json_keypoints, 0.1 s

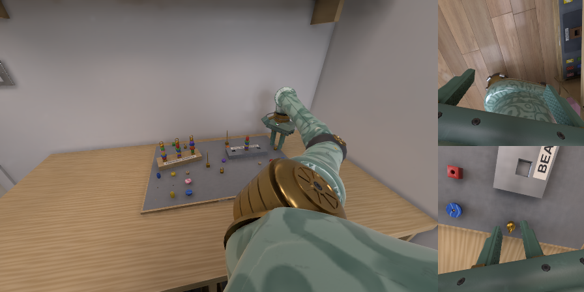R 75 -787 890, 0 0 -100, 80 -59 0, 30. L 384 147 582, 0 0 -100, 0 -100 0, 110. Base. Head -74 32. Camera 139 -86 1286, 24 -82 -53, -96 -28 0
{"right": {"points": [74.7, -786.9, 1010.1, 55.2, -771.7, 890.1, 95.4, -801.3, 890.2]}, "left": {"points": [384.4, 146.8, 701.8, 384.3, 81.8, 581.8, 384.3, 211.8, 581.8]}, "base": [0.0, 0.0, 0.000], "head": [-1.283, 0.553]}

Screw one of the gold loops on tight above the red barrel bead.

{"right": {"points": [74.9, -787.1, 994.6, 55.5, -771.9, 874.6, 95.6, -801.6, 874.7]}, "left": {"points": [384.3, 146.6, 701.8, 384.3, 81.6, 581.8, 384.3, 211.6, 581.8]}, "head": [-1.281, 0.554]}
